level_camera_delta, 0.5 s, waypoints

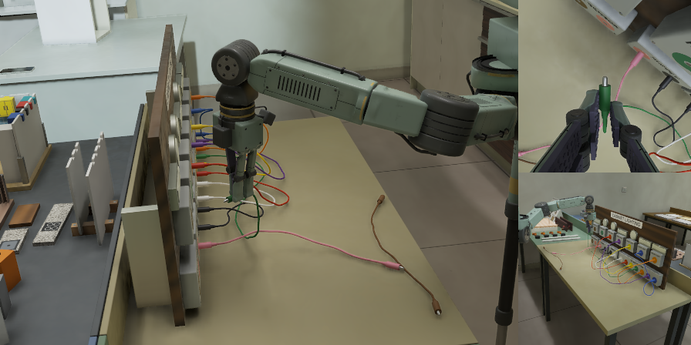R -75 542 1145, -6 100 3, -67 -7 74, 11. Base. Camera 723, -3 41 91, 100 7 0

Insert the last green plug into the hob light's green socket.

R488473522495554497489 B500500500
